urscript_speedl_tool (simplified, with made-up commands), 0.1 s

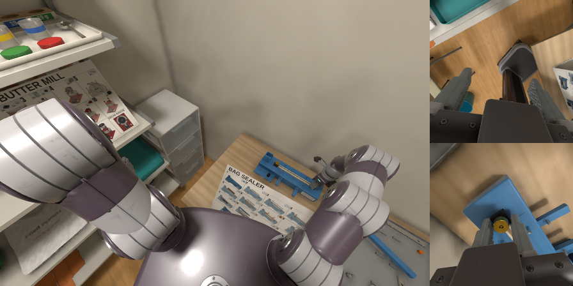R 546 816 331, 0 100 0, -90 0 -44, 31. L -349 516 242, -1 100 0, 96 0 27, 94. Base. Camera 907, 0 80 60, 100 0 0

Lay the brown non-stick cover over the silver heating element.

right: speedl(in_tool([0.002, 0.001, -0.087, 0.00, 0.00, 0.00]), a=5)
right: rq_move(154)
left: speedl(in_tool([0.000, 0.000, 0.000, 0.00, 0.00, 0.00]), a=5)
left: rq_move(0)
set_base([0.000, 0.000, 0.00])
